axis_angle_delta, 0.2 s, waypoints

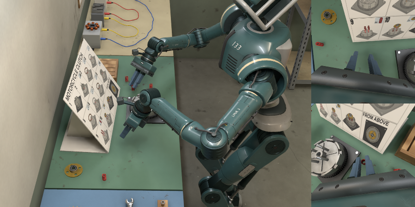R 519 -122 51, 48 49 -73, 70 -71 -1, 14. L 538 230 86, 44 -7 -89, -32 -94 -8, 31. Base. Camera 465 1459 1236, -3 -77 -63, -100 1 3

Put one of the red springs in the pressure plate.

right position: -1.9 2.3 3.0; rotation: 0.41 -0.91 0.05 0.5; gripper: 1.0
left position: 1.7 5.0 -0.8; rotation: -0.28 -0.68 0.68 8.2
base: 0.0 0.0 0.0
